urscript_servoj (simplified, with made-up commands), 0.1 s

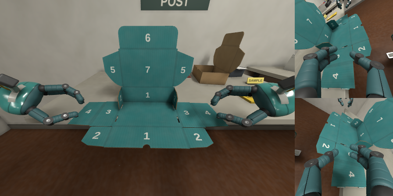R joints 20 59 -18 97 119 -58 -20, 439 -217 884, 23 87 -43, 85 4 53, 27, tips 0 -22 144, 12 23 146, -12 22 146. L joints 20 54 -14 95 115 -62 -18, 445 218 885, 22 -88 -43, -85 4 -52, 30, tips 0 23 144, 12 -24 145, -12 -24 145. Torso joints 480. Base. Head 0 30. Camera 198 0 1059, 87 0 -50, 0 -100 0
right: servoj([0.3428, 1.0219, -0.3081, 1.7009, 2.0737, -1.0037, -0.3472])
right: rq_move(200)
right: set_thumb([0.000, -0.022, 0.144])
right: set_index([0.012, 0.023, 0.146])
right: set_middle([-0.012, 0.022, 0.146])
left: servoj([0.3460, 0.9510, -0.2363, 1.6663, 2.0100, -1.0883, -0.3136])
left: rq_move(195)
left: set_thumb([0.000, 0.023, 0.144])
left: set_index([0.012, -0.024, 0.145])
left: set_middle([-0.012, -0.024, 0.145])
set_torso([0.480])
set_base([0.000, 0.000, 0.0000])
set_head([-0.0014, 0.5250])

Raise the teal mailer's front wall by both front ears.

right: servoj([0.2559, 0.9326, -0.2275, 1.6465, 2.1037, -1.1148, -0.7534])
right: rq_move(182)
right: set_thumb([0.000, -0.028, 0.145])
right: set_index([0.012, 0.026, 0.147])
right: set_middle([-0.012, 0.027, 0.146])
left: servoj([0.3049, 0.8691, -0.1823, 1.5811, 2.0469, -1.2156, -0.7173])
left: rq_move(188)
left: set_thumb([0.000, 0.027, 0.145])
left: set_index([0.012, -0.026, 0.146])
left: set_middle([-0.012, -0.026, 0.146])
